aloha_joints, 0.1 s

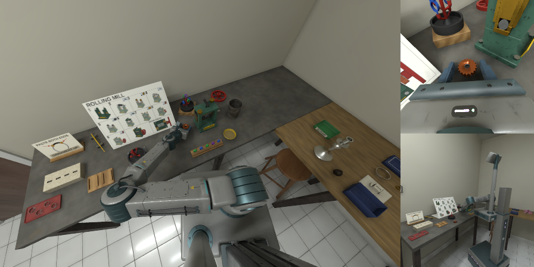R joints -95 90 -58 117 9 0 -83, 524 204 817, 80 -37 -48, -42 -91 -1, 60. Torso joints 568. Base. Camera -8 145 1565, 53 -4 -85, -8 -100 0
[-1.664, 1.564, -1.011, 2.038, 0.150, -0.009, -1.448, 0.55, 0.568, 0.000, 0.000, 0.000]

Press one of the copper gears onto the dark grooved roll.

[-1.661, 1.567, -1.010, 2.037, 0.150, -0.012, -1.447, 0.55, 0.568, 0.000, 0.000, 0.001]
